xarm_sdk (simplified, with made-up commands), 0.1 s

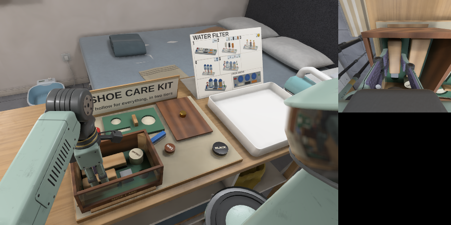R 557 136 933, -8 -5 -100, 97 -22 -7, 29. Base. Camera 201 199 1458, 59 -48 -65, -59 -81 6
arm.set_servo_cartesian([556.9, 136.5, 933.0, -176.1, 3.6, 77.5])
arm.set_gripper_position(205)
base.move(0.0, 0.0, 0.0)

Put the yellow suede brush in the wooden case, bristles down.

arm.set_servo_cartesian([556.9, 136.5, 927.1, -176.4, 3.2, 78.0])
arm.set_gripper_position(151)
base.move(-0.1, 0.1, 0.0)
